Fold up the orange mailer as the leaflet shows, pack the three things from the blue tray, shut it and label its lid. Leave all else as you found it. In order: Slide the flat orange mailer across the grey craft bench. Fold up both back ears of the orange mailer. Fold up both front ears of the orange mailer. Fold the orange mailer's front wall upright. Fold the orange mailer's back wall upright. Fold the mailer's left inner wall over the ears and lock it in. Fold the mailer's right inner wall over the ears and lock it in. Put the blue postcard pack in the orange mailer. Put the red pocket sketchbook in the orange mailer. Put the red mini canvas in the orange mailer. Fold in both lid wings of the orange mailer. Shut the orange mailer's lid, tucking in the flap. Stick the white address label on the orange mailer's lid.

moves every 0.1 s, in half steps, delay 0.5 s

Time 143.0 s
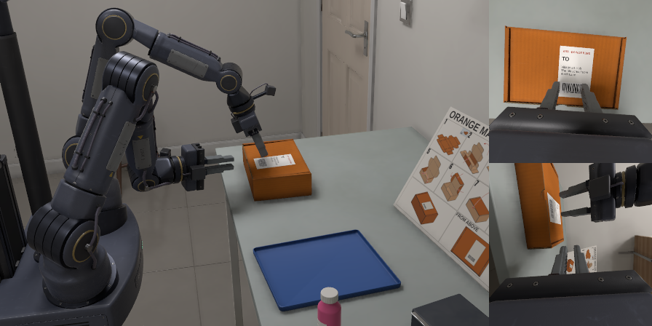C525 R478656588591510539510401502012e433580529 L499662617534594504512500401039e408570615

hold
hold
hold
hold
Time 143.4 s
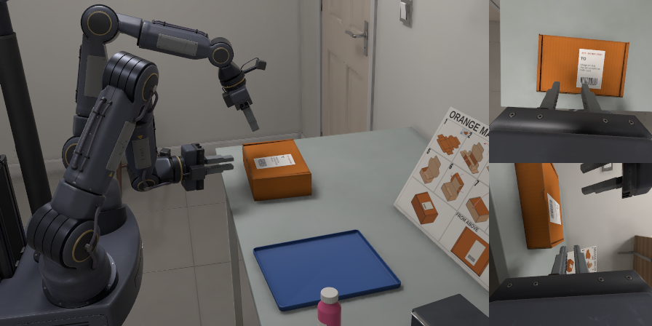C525 R478656588591510539510401502012e433580529 L493647629534594504511500401039e398569620

L498498496
hold
hold
hold
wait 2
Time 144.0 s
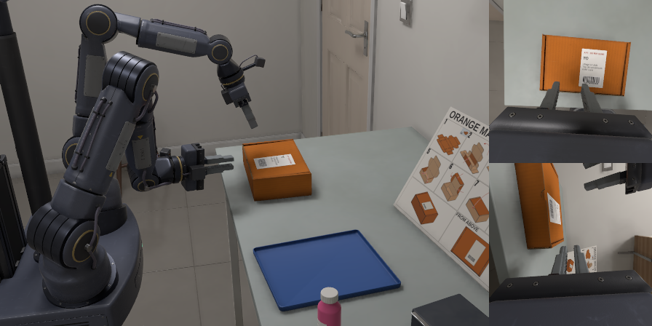C525 R478656588591510539510401502012e433580529 L493646630534594504512500401039e398569620

hold
hold
hold
hold
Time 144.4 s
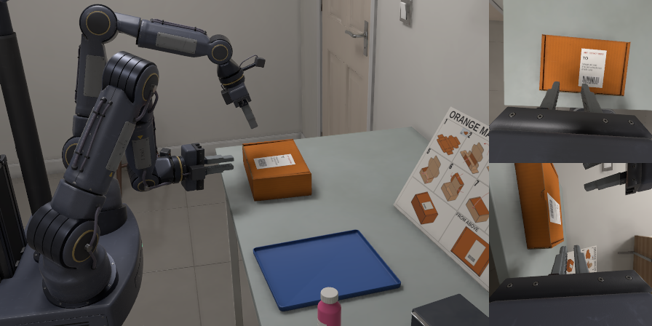C525 R478656588591510539510401502012e433580529 L493646630534594504512500401039e398569620

hold
hold
hold
hold
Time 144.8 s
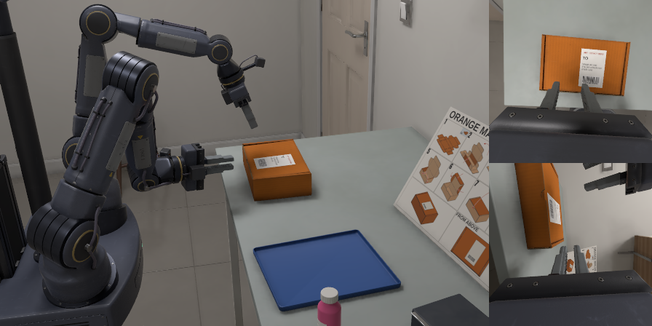C525 R478656588591510539510401502012e433580529 L493646630534594504512500401039e398569620

done
